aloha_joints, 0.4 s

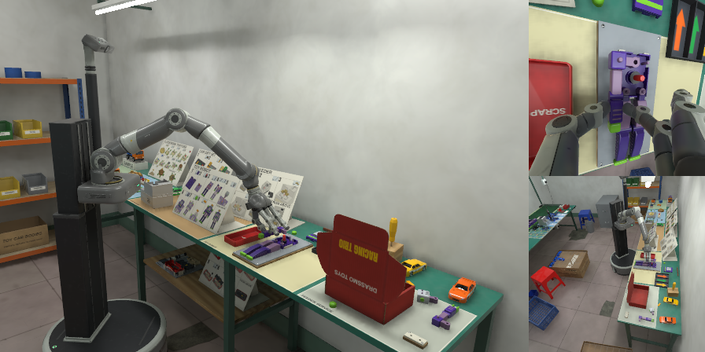R joints -5 55 -16 75 5 36 22, 818 -86 882, 34 -11 -93, 66 -68 32, 19, tips 0 -23 175, 30 102 174, 0 20 177, -30 94 176. Torso joints 776. Base. Camera 864 -1783 1558, -4 97 -24, 100 4 3
[-0.087, 0.959, -0.281, 1.316, 0.095, 0.626, 0.379, 0.12, 0.000, -0.023, 0.175, 0.030, 0.102, 0.174, 0.000, 0.020, 0.177, -0.030, 0.094, 0.176, 0.776, 0.000, 0.000, 0.000]

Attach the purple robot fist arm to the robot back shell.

[-0.114, 1.004, -0.305, 1.260, 0.067, 0.674, 0.393, 0.03, 0.000, -0.001, 0.166, 0.030, 0.108, 0.170, 0.000, -0.014, 0.161, -0.030, 0.094, 0.176, 0.776, 0.000, 0.000, 0.000]
